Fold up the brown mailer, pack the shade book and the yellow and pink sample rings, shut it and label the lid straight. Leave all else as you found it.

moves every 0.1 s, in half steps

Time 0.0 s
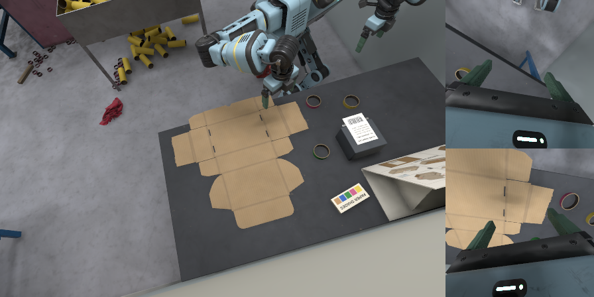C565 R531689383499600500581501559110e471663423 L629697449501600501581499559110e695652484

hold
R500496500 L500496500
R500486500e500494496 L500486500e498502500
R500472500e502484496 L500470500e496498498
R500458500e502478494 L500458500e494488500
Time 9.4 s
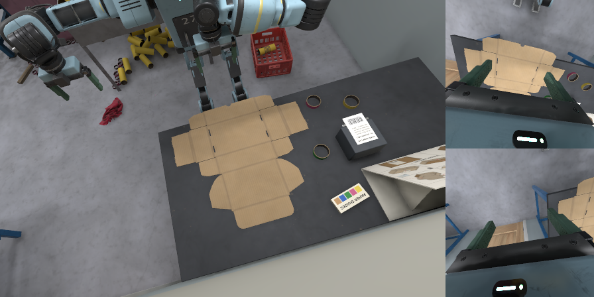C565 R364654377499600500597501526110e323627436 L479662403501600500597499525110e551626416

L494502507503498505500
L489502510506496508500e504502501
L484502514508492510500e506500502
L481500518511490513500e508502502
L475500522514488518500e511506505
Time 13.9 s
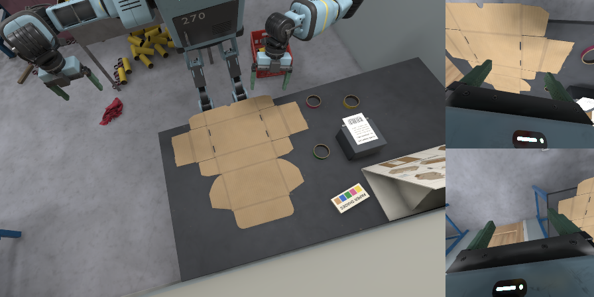C565 R364654377499600500597501526110e323627436 L523689397487594469599515504110e594649455

L533524563533480492500e503508511
L529518555529482491500e504504507
L527512548525486492500e504500507
L522508543520488493500e504502507
L516504533516492494500
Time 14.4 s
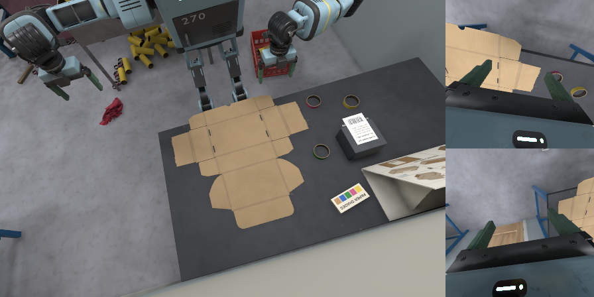C565 R364654377499600500597501526110e323627436 L531693412497600493597504523110e595650458

L512504526514494495500
L508502517509496496500
L506502508
L501500502
hold
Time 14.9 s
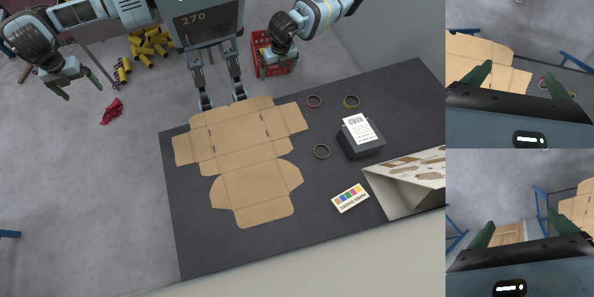C565 R364654377499600500597501526110e323627435 L533694416500600500597500526110e596650459

hold
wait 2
R498502499
R496502501500502500500
R495504503500504500500
R493506502501506498500
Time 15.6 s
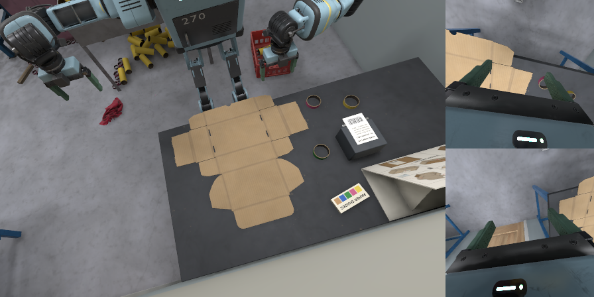C565 R363655377499600500597501524110e323628436 L533694416500600500597500526110e596650458

R491510502501506498500
R489512501501508498500
R489512503502510499500
R489514503502510499500
R489518503501510498500
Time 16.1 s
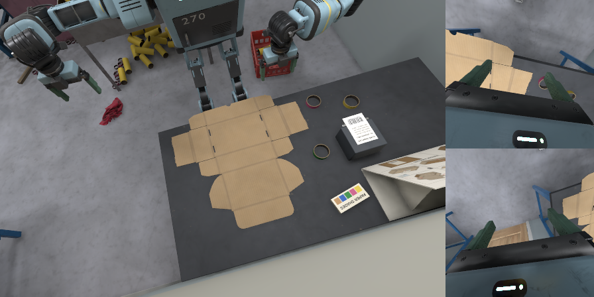C565 R360658378501600501599499516110e322629439 L533694416500600500597500526110e596650458

R486522505501512496500e496522514 Le498500499
R486524505503512495500e499526512
R489528503503514495500e499528510
R493532504503514495500e499528512
R495532503502512494500e499528512
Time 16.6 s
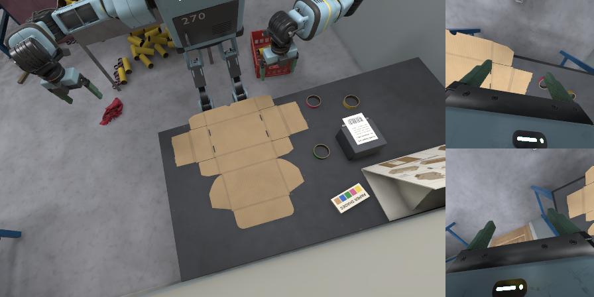C565 R357665379506600503600494504110e321635442 L533694416500600500597500526110e596650459

R499536504502512492500e502532509
R503538503504512491500e502534507
R508540500504512491500e503534505 L500500500500498500500
R513544499506512491500e506540500
R519544497504510491500e510542494
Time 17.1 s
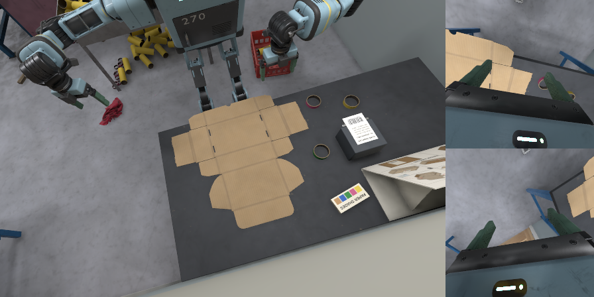C565 R359676379515599506599486492110e322645443 L533694416500600500596500526110e596651458

R526544495504508491500e512544493
R535546495505506489500e516546488
R542542490505504489500e517542484
R548544490506504491500e521542476
R555540488504502491500e524540473
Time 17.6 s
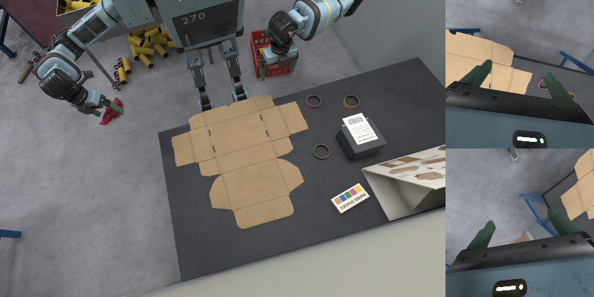C565 R370688377524597510597478487110e326656439 L533694416500600500596500526110e596650459

R562536485504500491500e525538469
R568532485504498491500e528536466
R572530484504496493500
R576524485502494494500
R578520485501492496500e535524455
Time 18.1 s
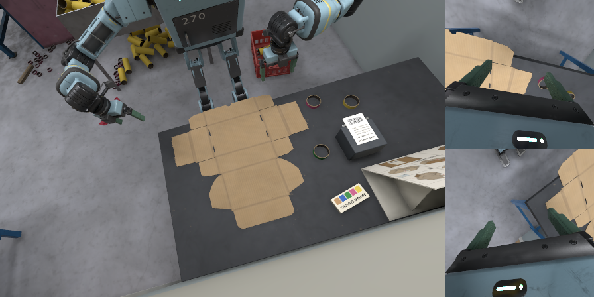C565 R390696373529594515595472489110e334665429 L533694416500600500596500526110e596650459

R580516486501490496500e535516453
R580512486501490498500e537512452
R580508488498490499500e537506452
R577504489498488501500e538502450
R575500491497488503500e538496450
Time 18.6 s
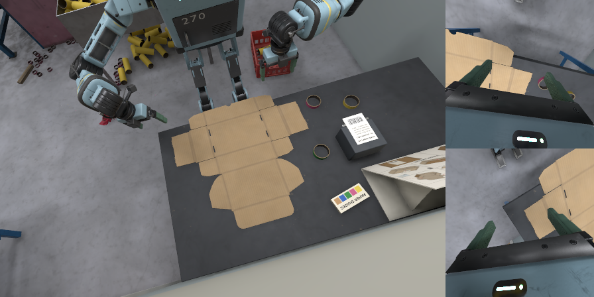C565 R411698370527595517596472500110e344668416 L533694416500600500596500526110e596650459

R570498492495488505500e537492452
R566496493495488505500e537488454
R561496495494488507500e536484456
R555494496494490509500e536478458
R550492497494490509500e535476462
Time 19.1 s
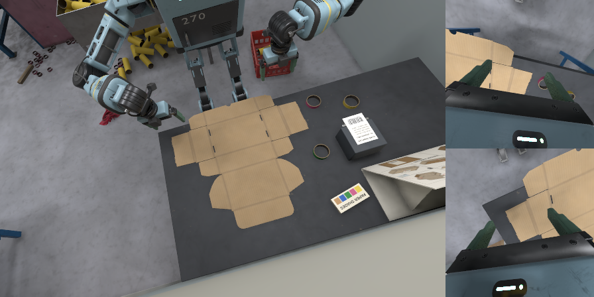C565 R428697368519597515597479511110e355664403 L533694416500600500596500526110e596650459

R547492496492490508500e532476463
R541494494492490508500e530474466
R536494497491492510500e529474470
R530492496491494510500e526472474
R526494496492492508500e523474477
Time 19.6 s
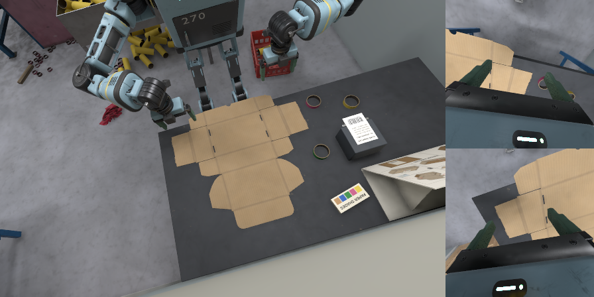C565 R437696367509599508597489520110e363657394 L533694416500600500596500526110e596650459

R520494495492494508500e520476480
R518492496492496508500e519476482
R516494496494496507500e517478484
R512496495494496507500e514482487
R509496496495496505500e513486491
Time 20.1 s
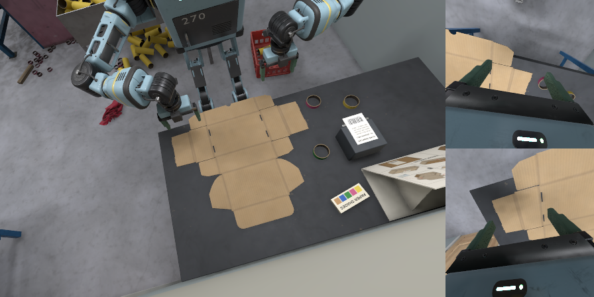C565 R442694366502600502597498525110e368651390 L533694416500600500596500526110e596650459

R507496498497498503500e508486494
R504498499497498503500e505490495
R502500499e503496497
hold
hold
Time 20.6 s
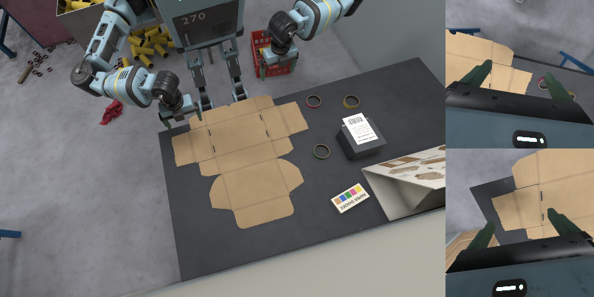C565 R442694365500600500596500526110e370649388 L533694416500600500596500526110e596650459

R505502497500500500489 L502500494500500500482
R530512479 L510510461
R557522457500500500487 L520520425500500500464
R572528447 L526524408
R572528447500500500489 L527524406500500500475
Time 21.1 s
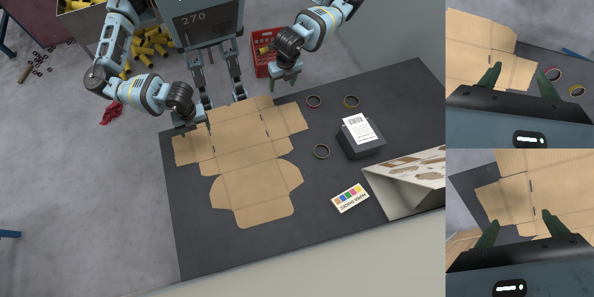C565 R455699356500600500596500526082e381651385 L538698400500600500596500526066e593652454

R571528448 L524522407
R571528448498500499489 L524522407498500499477
R571528448 L524522407
R571528448498500499489 L524522407498500499477
R569526450 L523522411e461494452
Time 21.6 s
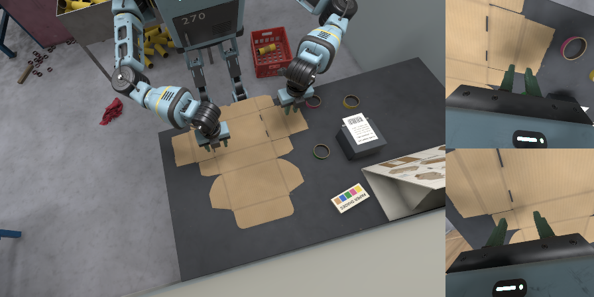C565 R474706343500600500597500526056e405652383 L544704375500600500596500526018e584653442

R566524453 L522522415500500500478
R544516468 L522520417
L520518423
R501500496 L515512444
L506506469
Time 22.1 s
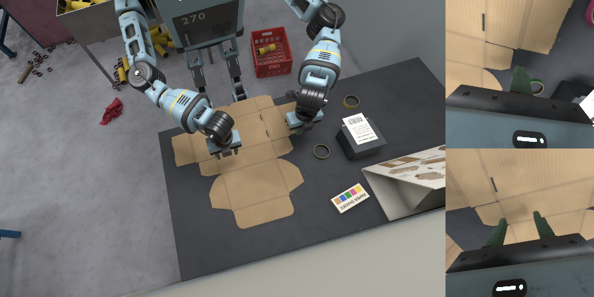C565 R481709337500600500596500526056e420651384 L549709357500600501596500526000e571652430

L504502486
hold
hold
hold
R496526499 L500528500
R494550498 L500554500
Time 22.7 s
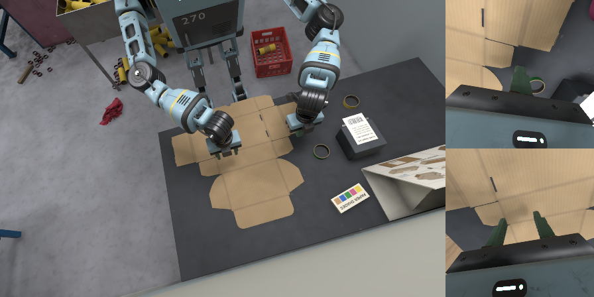C565 R481710337500600499597500526056e420651384 L549710355500600500596500527000e569653429

R494564500e504522507 L500568500500502500500
R494558498 L501560498
R496548499 L500550500
R498540501 L500536500
R500524500 L500520500
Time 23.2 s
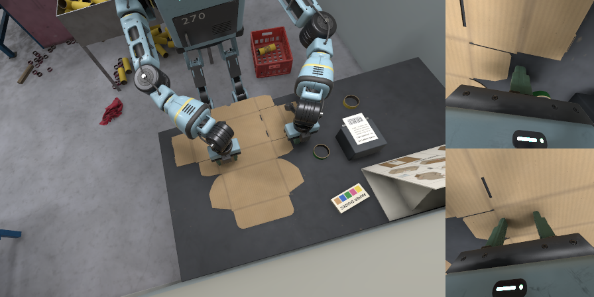C565 R480724337500600500596500526056e422657387 L550724355500600500597500526000e566659429

R500520500 L500518500
hold
hold
R501516502502502499500 L490508499
R501512502 L482502499
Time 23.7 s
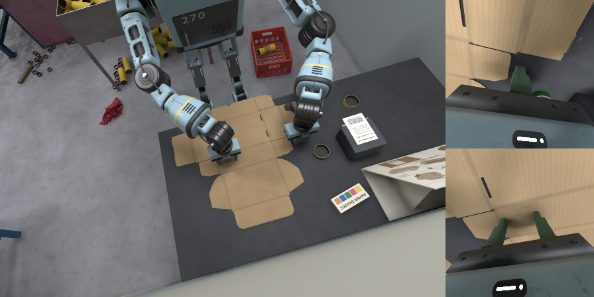C565 R480724337500600499596501526056e423657387 L550724355501600500597500526000e565659429

L476500498
L481498495
L491492496498500508500
L495482497495500517500e520492509
L491472496492500529500
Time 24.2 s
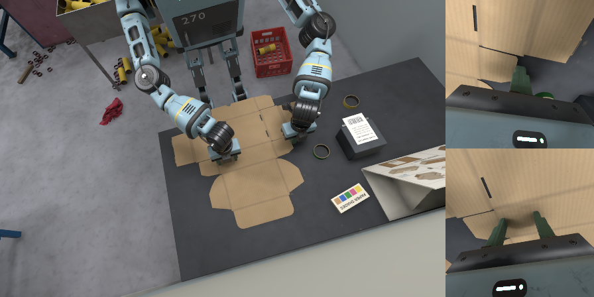C565 R480724337500600499597501526056e422657387 L546723355495600499597505526000e566659430

L485464494491500535500
L479462492490500539500
L473462491489500541500
L466466489490500539500
L460470487490500537500
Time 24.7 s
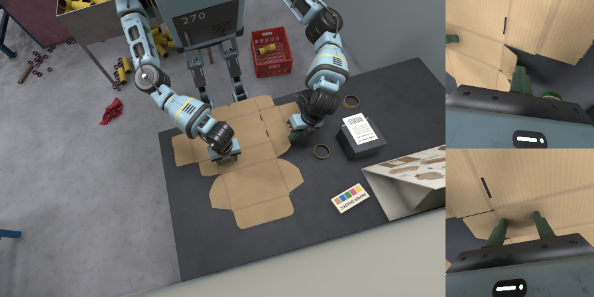C565 R480724337500600499597501526056e422657387 L541713354462592490589539524000e573660435

L456478486492500531500
L454488486494500521500
L444500483498500506500
L439514482502500492500
L442518483506500479500
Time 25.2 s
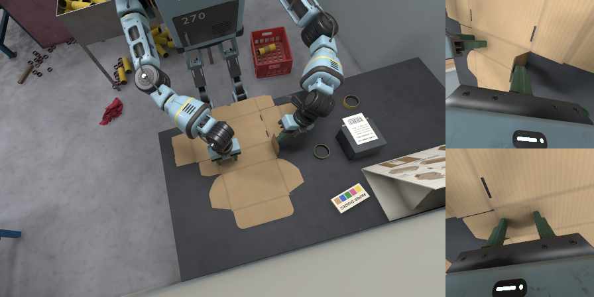C565 R480724337500600499597501526056e422657387 L528710350451586487583551522000e568662433

L452526487508500469500
L454534488509500465500e447480459
L459544489509500467500
L470546490507500475500
R501508502 L479544494504500485500
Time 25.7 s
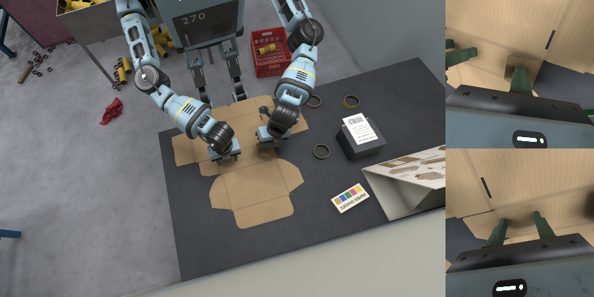C565 R480724337500600499597501526056e422657386 L517720347477597494594524525000e553659423

R503490503 L488528497
R496472501502500499480 L496512499501500498500
R456470486
R412486475500500500469
R390496469e406496488
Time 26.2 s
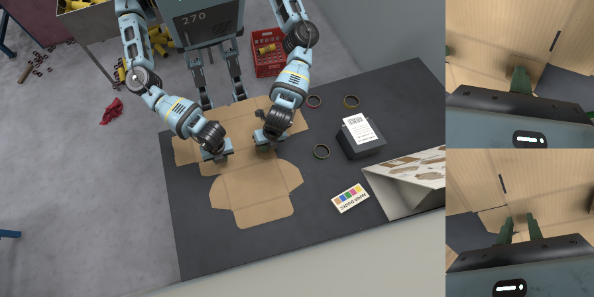C565 R471719335500600500597500526022e412656384 L516722347480598494595520525000e550660422

R394498470500500500478
R404506473
R417520478
R450528485
R481534493
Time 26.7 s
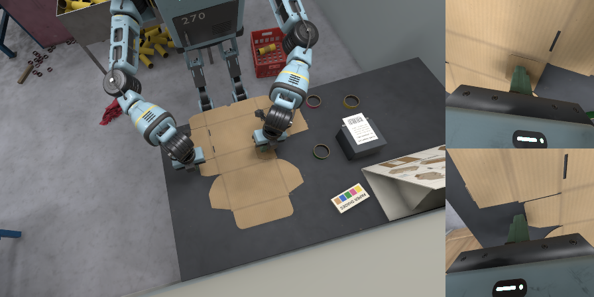C565 R447722329500600500597500526000e395657384 L516722347481598494595520525000e550659422

R501524498
hold
hold
R505502503
R509502506
